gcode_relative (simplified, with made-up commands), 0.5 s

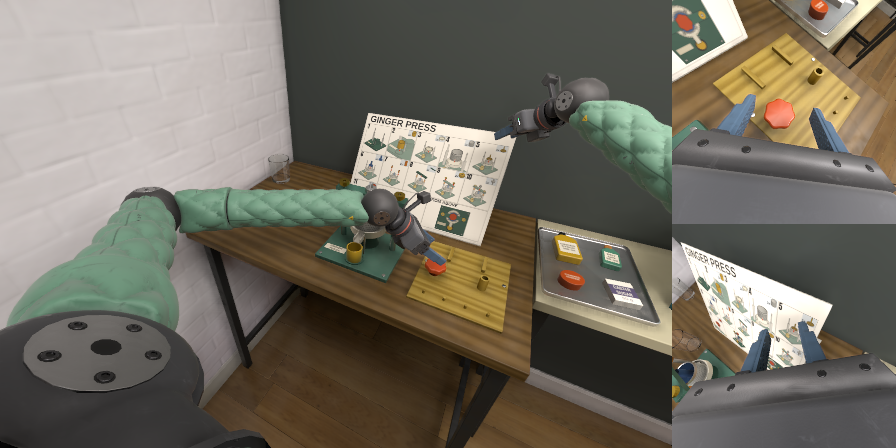R 1058 250 319, 47 65 -61, 81 -58 1, 39. L 766 273 86, 53 -53 -66, -70 -71 1, 76. Base. Head 41 35. Camera 132 64 610, 61 53 -58, 65 -76 0

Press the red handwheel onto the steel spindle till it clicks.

T2 G91 G1 X1.3 Y-1.8 Z-23.7 A-2.0 B-2.2 C0.0 S75.6
